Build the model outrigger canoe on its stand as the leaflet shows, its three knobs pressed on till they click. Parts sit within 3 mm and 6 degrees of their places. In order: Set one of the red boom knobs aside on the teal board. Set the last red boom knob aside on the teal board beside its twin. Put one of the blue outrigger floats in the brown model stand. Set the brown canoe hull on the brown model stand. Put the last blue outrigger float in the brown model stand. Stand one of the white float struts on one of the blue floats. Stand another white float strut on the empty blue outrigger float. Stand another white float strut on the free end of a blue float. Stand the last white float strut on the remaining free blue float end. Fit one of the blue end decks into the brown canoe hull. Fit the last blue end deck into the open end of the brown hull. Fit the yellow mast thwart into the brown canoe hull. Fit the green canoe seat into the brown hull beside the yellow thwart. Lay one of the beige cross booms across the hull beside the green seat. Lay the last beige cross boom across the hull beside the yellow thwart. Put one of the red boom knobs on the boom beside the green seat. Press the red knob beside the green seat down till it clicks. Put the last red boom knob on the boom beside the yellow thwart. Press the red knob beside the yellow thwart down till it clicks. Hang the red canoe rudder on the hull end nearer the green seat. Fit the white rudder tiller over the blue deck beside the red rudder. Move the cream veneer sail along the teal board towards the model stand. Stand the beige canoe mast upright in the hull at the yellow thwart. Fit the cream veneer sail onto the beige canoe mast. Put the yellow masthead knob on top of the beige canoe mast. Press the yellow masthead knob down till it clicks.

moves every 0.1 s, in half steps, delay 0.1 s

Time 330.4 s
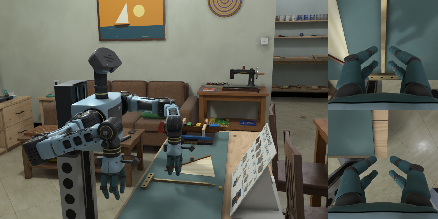C514 R459634512501600501479501402026t519479631i519521631m481521631r481479631e390604537 L513657607500600500477500403023t519520631i519481632m481481631r481519631e504602683

hold
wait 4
R501498507
hold
hold
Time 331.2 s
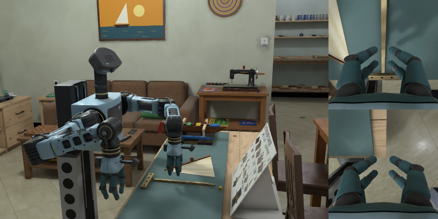C514 R459634512500600500479500402026t519479631i519521631m481521631r481479631e390604537 L513657607500600500477500403023t519520631i519481632m481481631r481519631e504602684

hold
hold
L497520503
L497540503
L497554503
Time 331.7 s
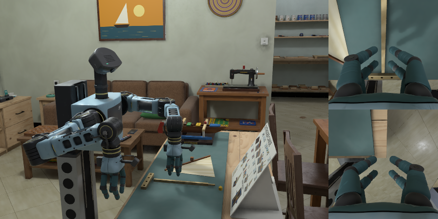C514 R459634512500600500479500402026t519479631i519521631m481521631r481479631e390604537 L513658607500600500477500403023t519520631i519481632m481481631r481519631e504602684

L497552503
L497540503
L497528503
hold
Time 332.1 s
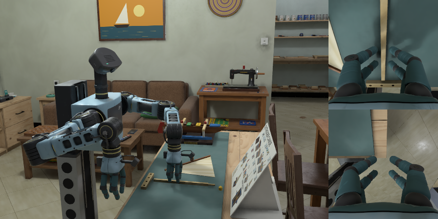C514 R459634512500600500479500402026t519479631i519521631m481521631r481479631e390604537 L512666607500600500477500403023t519520631i519481632m481481631r481519631e504606683

hold
hold
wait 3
Lt500494500i500507500m500506500r500495500
hold
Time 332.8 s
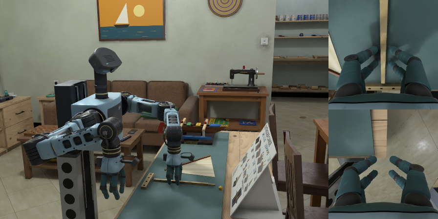C514 R459634512500600500479500402026t519479631i519521631m481521631r481479631e390604537 L512668607500600500477500403023t519520631i519481632m481481631r481519631e504607683

Lt500494500m500506500r500495500
Lt500494500i500507500m500506500r500494500
Lt500494500i500507500m500506500r500495500
Lt500499500i500502500m500503500r500494500
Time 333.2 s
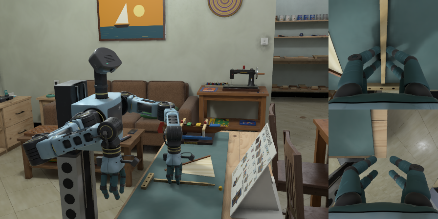C514 R459634512500600500479500402026t519479631i519521631m481521631r481479631e390604537 L512668607500600500477500403009t519513632i519487632m481487632r481513631e504607683

Lt500495497i500508496m500507497r500494497
Lt500489494i500517491m500516492r500485492
Lt500483492i500525486m500524487r500477487
Lt500484492i500525486m500524486r500476487
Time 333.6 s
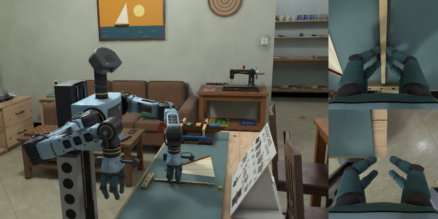C514 R459634512500600500479500402026t519479631i519521631m481521631r481479631e390604537 L512668607500600500477500403007t519511631i519489631m481489631r481512631e504607683

Lm500523487r500477488
hold
L500488503
L500468503
L498450501
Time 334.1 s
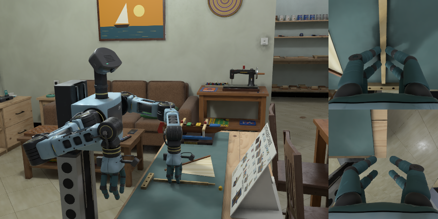C514 R459634512500600500479500402026t519479631i519521631m481521631r481479631e390604537 L512668607500600500477500403006t519511631i519489631m481489631r481512631e504607683

L497438503
L497440503
L497452503
L498466501
